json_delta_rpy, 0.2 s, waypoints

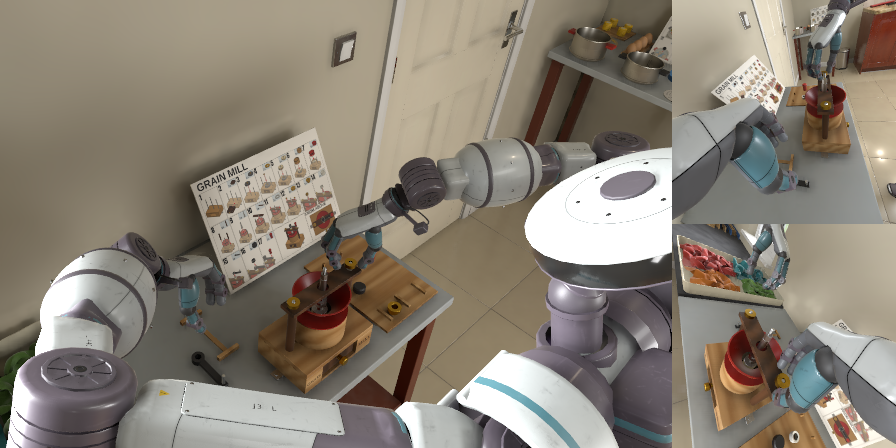R 599 -172 995, 3 1 -100, 74 67 3, 36, tips 21 30 153, 34 86 154, 9 87 154. L 678 161 1004, -27 -14 -95, -47 89 0, 56, tips 21 -20 153, 30 -97 155, 5 -96 155. Base. Camera -22 675 1992, 47 -59 -65, -72 -69 11

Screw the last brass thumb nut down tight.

{"right": {"position": {"x": 3.0, "y": 19.7, "z": -0.3}, "rotation": {"roll": -1.1, "pitch": 1.2, "yaw": -0.5}, "thumb": {"thumb_x": 0.2, "thumb_y": 0.1, "thumb_z": 0.1}, "index": {"index_x": 0.0, "index_y": -0.1, "index_z": 0.0}, "middle": {"middle_x": 0.0, "middle_y": -0.1, "middle_z": 0.0}}, "left": {"position": {"x": 0.0, "y": 0.0, "z": -0.1}, "rotation": {"roll": 0.2, "pitch": -0.4, "yaw": -0.3}, "thumb": {"thumb_x": 0.0, "thumb_y": 0.3, "thumb_z": 0.0}, "index": {"index_x": 0.0, "index_y": -0.1, "index_z": 0.0}, "middle": {"middle_x": 0.0, "middle_y": -0.5, "middle_z": -0.1}}, "base": {"forward": 0.1, "left": 0.0, "turn_left": 0.0}}
